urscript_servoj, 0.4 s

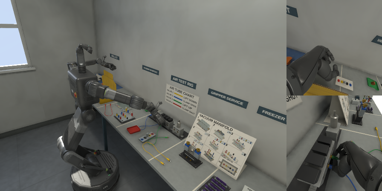R joints 74 49 -107 77 41 -62 157, 568 -427 46, 50 12 -86, -3 -99 -15, 4, tips 11 35 105, 18 64 110, 6 45 63, -10 43 56, -22 41 51. L joints 95 88 -89 96 102 -37 51, 515 445 370, 39 -66 -64, -86 -50 -1, 7, tips 18 -31 107, 18 -63 108, 6 -43 74, -10 -41 66, -21 -39 60. Torso joints 369. Base. Camera -373 -1339 924, 55 73 -41, 81 -59 3
servoj([1.2872, 0.8614, -1.8691, 1.3425, 0.7078, -1.0899, 2.7428]) # right
rq_move(245) # right
set_thumb([0.011, 0.035, 0.105]) # right
set_index([0.018, 0.064, 0.110]) # right
set_middle([0.006, 0.045, 0.063]) # right
set_ring([-0.010, 0.043, 0.056]) # right
set_little([-0.022, 0.041, 0.051]) # right
servoj([1.6609, 1.5383, -1.5582, 1.6712, 1.7752, -0.6394, 0.8835]) # left
rq_move(235) # left
set_thumb([0.018, -0.031, 0.107]) # left
set_index([0.018, -0.063, 0.108]) # left
set_middle([0.006, -0.043, 0.074]) # left
set_ring([-0.010, -0.041, 0.066]) # left
set_little([-0.021, -0.039, 0.060]) # left
set_torso([0.369])
set_base([0.000, 0.000, 0.0000])

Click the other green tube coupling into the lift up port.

servoj([1.4014, 0.9503, -1.8665, 1.4479, 0.8246, -1.3097, 2.7063]) # right
rq_move(233) # right
set_thumb([0.016, 0.030, 0.106]) # right
set_index([0.018, 0.063, 0.108]) # right
set_middle([0.006, 0.043, 0.074]) # right
set_ring([-0.010, 0.040, 0.064]) # right
set_little([-0.021, 0.040, 0.058]) # right
servoj([1.6618, 1.5378, -1.5575, 1.6709, 1.7746, -0.6409, 0.8844]) # left
rq_move(234) # left
set_index([0.017, -0.063, 0.108]) # left
set_base([0.000, 0.000, -0.0004])
